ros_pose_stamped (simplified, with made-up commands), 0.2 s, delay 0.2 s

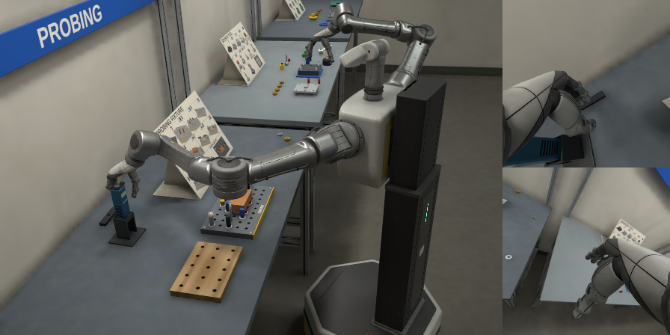R 509 -442 298, 0 0 -100, 100 0 0, 104, tips 9 -10 133, 25 112 135, 7 113 135, -11 113 131. L 662 631 99, -1 -1 -100, -90 -44 2, 37, tips 14 -24 134, 25 -78 135, 7 -77 136, -11 -44 71. Base. Camera -595 1552 1000, 53 -69 -48, -81 -59 -5
right_pose: {position: {x: 0.5087, y: -0.4425, z: 0.2977}, orientation: {x: -0.707, y: -0.707, z: 0.001, w: 0.000}}
right_gripper: {position: 0.1037}
right_thumb: {thumb_x: 0.0088, thumb_y: -0.0099, thumb_z: 0.1331}
right_index: {index_x: 0.0249, index_y: 0.1122, index_z: 0.1349}
right_middle: {middle_x: 0.0065, middle_y: 0.1127, middle_z: 0.1353}
right_ring: {ring_x: -0.0114, ring_y: 0.1131, ring_z: 0.1313}
left_pose: {position: {x: 0.6619, y: 0.6305, z: 0.0989}, orientation: {x: 0.849, y: -0.529, z: -0.004, w: 0.006}}
left_gripper: {position: 0.0370}
left_thumb: {thumb_x: 0.0143, thumb_y: -0.0242, thumb_z: 0.1336}
left_index: {index_x: 0.0255, index_y: -0.0775, index_z: 0.1350}
left_middle: {middle_x: 0.0067, middle_y: -0.0773, middle_z: 0.1357}
left_ring: {ring_x: -0.0106, ring_y: -0.0436, ring_z: 0.0712}
base: {forward: 0.0000, left: 0.0000, turn_left: 0.000}

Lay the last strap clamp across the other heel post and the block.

right_pose: {position: {x: 0.5089, y: -0.4425, z: 0.2976}, orientation: {x: -0.707, y: -0.707, z: 0.000, w: 0.000}}
left_pose: {position: {x: 0.7257, y: 0.6647, z: 0.0557}, orientation: {x: 0.851, y: -0.525, z: -0.002, w: 0.001}}
left_thumb: {thumb_x: 0.0138, thumb_y: -0.0242, thumb_z: 0.1336}
left_ring: {ring_x: -0.0106, ring_y: -0.0432, ring_z: 0.0705}
base: {forward: 0.0001, left: -0.0001, turn_left: 0.000}
